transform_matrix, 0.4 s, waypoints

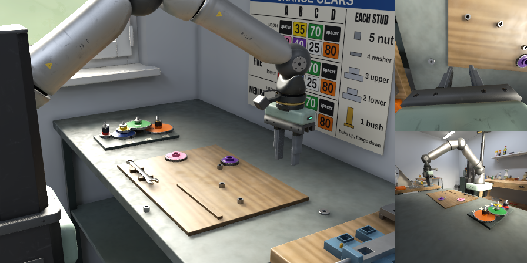R -76 -612 102, 0 0 -100, 98 18 1, 38. Base. Camera -875 54 506, 84 -45 -32, -48 -88 -1
matrix: -0.181 0.984 0.005 -0.076 0.984 0.181 0.004 -0.612 0.003 0.006 -1.000 0.102; gripper: 0.038
base: 0.000 0.000 0.000

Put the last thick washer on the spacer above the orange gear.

matrix: -0.181 0.984 0.003 -0.177 0.984 0.181 0.002 -0.634 0.002 0.003 -1.000 0.086
